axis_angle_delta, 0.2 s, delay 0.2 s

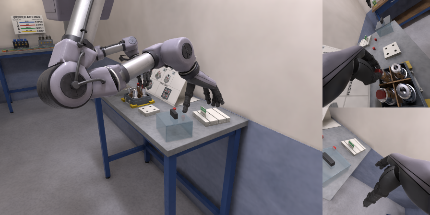R 284 -312 196, 0 0 -100, 100 0 0, 96, tips 15 -12 123, 26 105 124, 5 106 125, -16 106 122, -40 102 103. L 369 260 107, -2 -4 -100, -26 97 -3, 9, tips 15 -36 124, 22 -61 126, 5 -60 125, -12 -42 56, -28 -39 51. Base. Camera -210 -852 501, 49 78 -40, 84 -54 -1

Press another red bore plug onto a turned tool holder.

right position: 0.0 0.0 0.0
left position: -0.3 0.1 -1.0; gripper: 0.0; thumb: 0.5 -3.4 -1.7; index: -0.2 2.1 -0.9; middle: 0.0 1.9 -1.0; ring: 0.0 0.0 0.0; little: 0.0 0.0 0.0
